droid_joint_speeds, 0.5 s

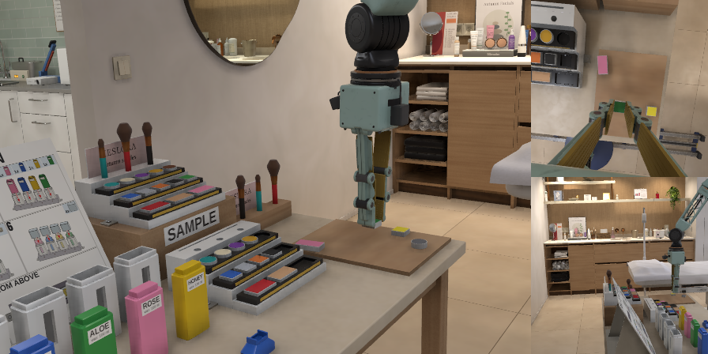R joints 24 29 118 3 32 -25, 637 -254 82, 3 2 -100, -3 -100 -2, 27. Torso joints 36. Camera 93 798 455, 58 -77 -25, -81 -59 -5

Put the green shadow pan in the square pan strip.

[-0.33, 0.03, -0.12, 0.17, 0.02, 0.14, 0.91, 0.000]
